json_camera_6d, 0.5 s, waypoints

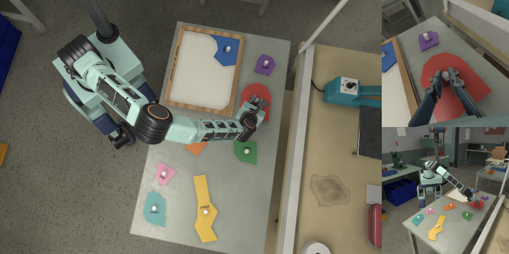R 290 -117 1172, 36 -46 81, 86 50 -10, 17. Camera 1164, 1 -20 -98
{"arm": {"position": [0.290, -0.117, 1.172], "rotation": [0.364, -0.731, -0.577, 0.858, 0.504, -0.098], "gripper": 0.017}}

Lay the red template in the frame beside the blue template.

{"arm": {"position": [0.246, -0.173, 1.143], "rotation": [0.516, -0.611, -0.600, 0.688, 0.713, -0.135], "gripper": 0.000}}
